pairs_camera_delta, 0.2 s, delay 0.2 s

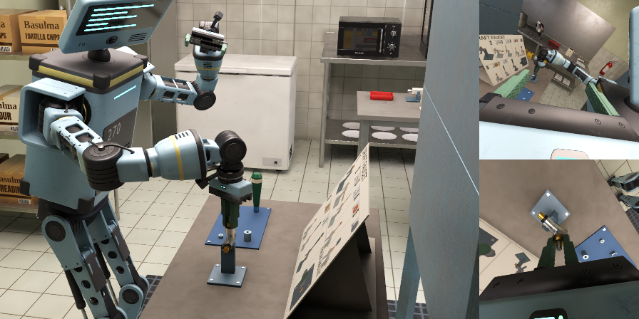R -25 164 1529, 0 94 35, -73 -24 64, 17. L -114 -369 1923, -1 46 -89, -97 -24 -11, 110. Base. Camera 823, 1 -94 -35

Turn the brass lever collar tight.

R: position x=+1 y=+0 z=-1 rotation rx=-0.2 ry=+0.2 rz=-0.2 grip=+12 | L: position x=+0 y=+0 z=+0
